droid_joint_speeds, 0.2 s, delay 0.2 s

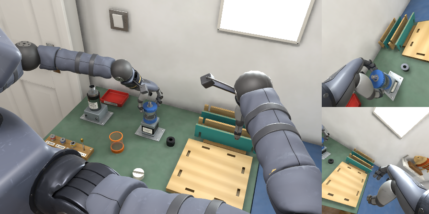R joints -2 107 13 118 89 -60 36, 474 -384 329, 0 0 -100, 100 -1 0, 56, tips 15 12 124, 24 83 125, 6 82 125, -10 40 66, -21 39 60. L joints 86 19 -96 86 57 -59 54, 613 -12 147, 0 1 -100, -92 39 1, 58, tips 15 -10 124, 24 -84 125, 7 -84 126, -9 -41 63, -21 -39 58. Torso joints 728. Base. Camera -116 -455 849, 68 37 -64, 49 -87 2

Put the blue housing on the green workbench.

[0.00, 0.01, 0.00, 0.00, 0.00, 0.00, 0.01, 0.42, 0.000, 0.000, 0.000, 0.000, 0.000, 0.000, 0.000, 0.000, 0.000, 0.000, 0.000, 0.000, 0.000, 0.000, 0.000, -0.20, 0.00, 0.32, -0.50, 1.36, 0.04, -2.51, 0.39, 0.000, 0.000, 0.000, 0.000, 0.000, 0.000, 0.000, 0.000, 0.000, 0.000, 0.000, 0.000, 0.000, 0.000, 0.000, 0.000, 0.000, 0.000, 0.00]
